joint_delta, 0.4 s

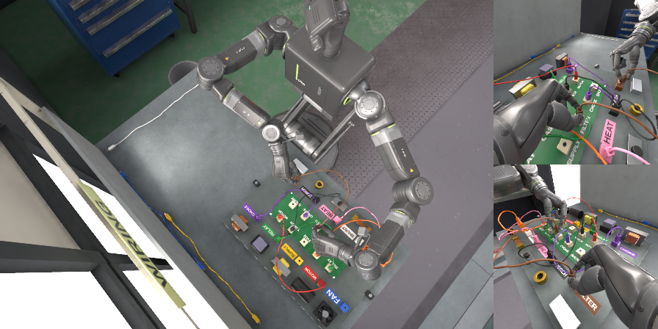R joints 104 9 -104 110 47 -37 110, 378 207 69, -31 54 -79, 87 50 1, 2, tips 16 34 124, 16 58 125, 6 45 63, -10 43 56, -22 42 51. L joints 61 69 -43 71 125 -91 -33, 460 395 77, -41 -44 -80, -71 70 -3, 3, tips 15 -33 124, 16 -56 126, 7 -45 64, -10 -43 56, -22 -42 51. Torso joints 193. Base. Camera 739 320 1169, -22 -25 -94, -72 69 -1

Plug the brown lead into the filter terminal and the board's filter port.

R434497530533388384595498t501507498i501493498m500500500r500500500l500500499 L457536505542512575555497t501492498i501508497m500500500r499500500l500500500 B500500500
